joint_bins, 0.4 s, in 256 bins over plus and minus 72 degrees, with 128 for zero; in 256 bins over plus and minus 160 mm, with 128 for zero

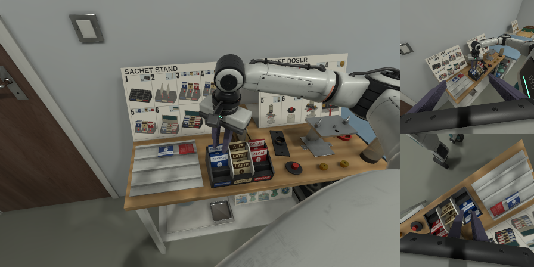R joints 70 63 -71 114 77 -95 116, 429 -307 139, 7 -6 -100, 91 41 4, 23. L joints 68 45 -12 136 -76 89 25, 332 82 463, 34 -78 -53, -90 -43 7, 128. Torso joints 398. Base. Camera 139 -44 571, 60 -39 -70, -54 -84 0

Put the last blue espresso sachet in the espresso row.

135 113 114 134 102 132 77 45 129 128 128 127 128 128 128 255 126 128 128 128
